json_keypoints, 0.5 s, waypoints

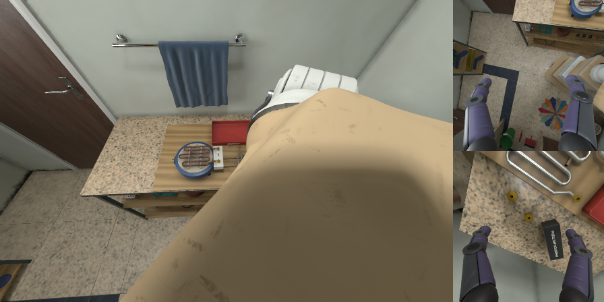R 37 -614 108, 0 -1 -100, 84 -54 0, 126, tips 0 -75 146, 0 74 146. L 300 274 593, 38 -20 -90, -71 -69 -15, 126, tips 0 75 146, 0 -74 147. Base. Head -63 55. Camera 69 -65 787, 25 -51 -82, -89 -46 1
{"right": {"points": [37.2, -613.0, 227.7, -24.7, -575.1, 107.4, 98.8, -653.3, 108.0], "thumb": [0.0, -74.9, 145.7], "index": [0.0, 74.4, 146.3]}, "left": {"points": [253.8, 298.0, 701.4, 248.1, 224.0, 582.2, 351.6, 324.7, 604.2], "thumb": [0.0, 74.6, 146.0], "index": [0.0, -74.1, 146.5]}, "base": [0.0, 0.0, 0.000], "head": [-1.098, 0.962]}

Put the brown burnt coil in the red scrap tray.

{"right": {"points": [87.8, -583.1, 277.5, 44.8, -523.7, 157.6, 130.0, -642.4, 157.3], "thumb": [0.0, -74.8, 145.8], "index": [0.0, 74.3, 146.4]}, "left": {"points": [253.6, 298.3, 701.3, 247.9, 224.1, 582.2, 351.4, 324.8, 604.0]}, "base": [0.0, 0.1, 0.000], "head": [-1.096, 0.961]}
